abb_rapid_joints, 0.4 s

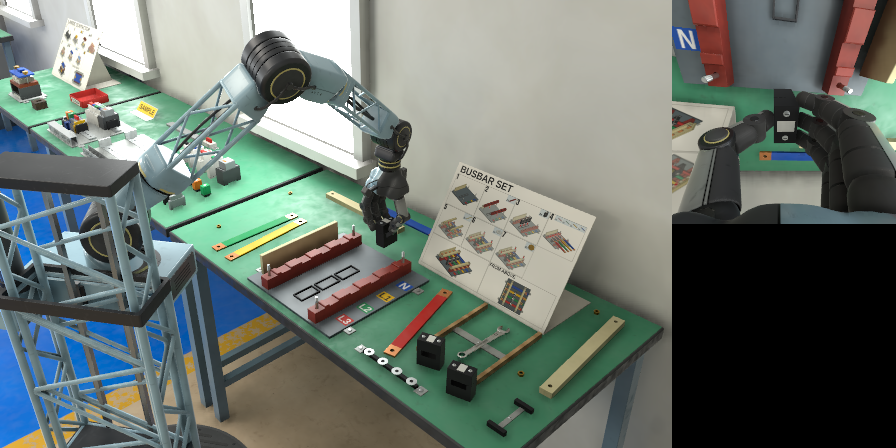R joints 72 45 34 94 -27 49 -84, 546 -520 102, 4 5 -100, 55 83 6, 24, tips 0 -23 175, 30 24 178, 0 24 178, -30 24 178. Torso joints 480. Base. Camera -1123 -823 1066, 84 23 -49, 24 -97 -4
MoveAbsJ [71.8,45.4,34.3,94.3,-27.0,49.5,-84.5], vmax, fine, tool0;
g_MoveTo 24.0;
Set_thumb [0.0,-23.5,174.9];
Set_index [30.3,23.6,177.6];
Set_middle [0.0,23.8,177.8];
Set_ring [-30.3,23.5,177.7];
Set_torso [479.6];
Set_base [0.0,0.0,0.0];

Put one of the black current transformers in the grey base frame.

MoveAbsJ [78.5,36.3,35.8,109.8,-24.6,43.3,-85.0], vmax, fine, tool0;
g_MoveTo 9.5;
Set_thumb [0.0,-2.0,165.7];
Set_index [30.3,11.0,173.6];
Set_middle [0.0,10.3,173.7];
Set_ring [-30.3,10.6,173.7];
